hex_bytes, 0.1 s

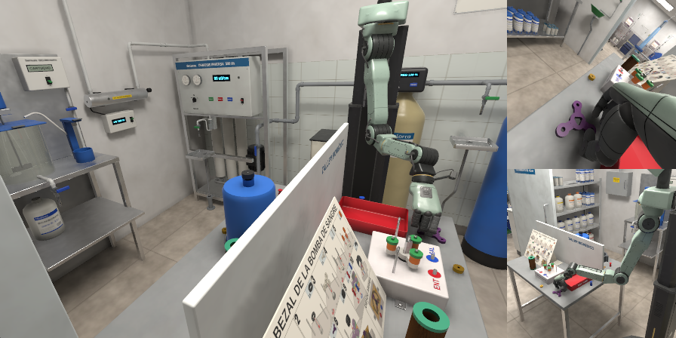R 569 562 721, 0 100 0, -37 0 -93, 15, tips 22 32 129, 23 80 130, 8 52 89, -13 48 80. Base. Camera 576, -2 38 92, 100 5 0

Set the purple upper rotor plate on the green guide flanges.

801801840800800800DF5800800800800800800800800800800800800800800800
